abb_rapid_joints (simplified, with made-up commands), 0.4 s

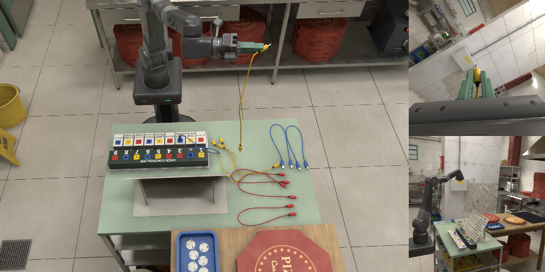R joints -26 24 43 80 56 48, 563 430 721, 17 98 8, 38 -14 91, 14. Torso joints 537. Base. Camera 1491 225 1536, -58 1 -81, 3 100 -1
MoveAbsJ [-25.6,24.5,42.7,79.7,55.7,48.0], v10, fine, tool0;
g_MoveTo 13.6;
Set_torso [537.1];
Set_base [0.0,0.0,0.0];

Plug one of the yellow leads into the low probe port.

MoveAbsJ [-26.8,26.5,39.9,79.8,54.9,48.1], v50, fine, tool0;
g_MoveTo 0.0;
Set_base [0.0,-0.1,0.0];
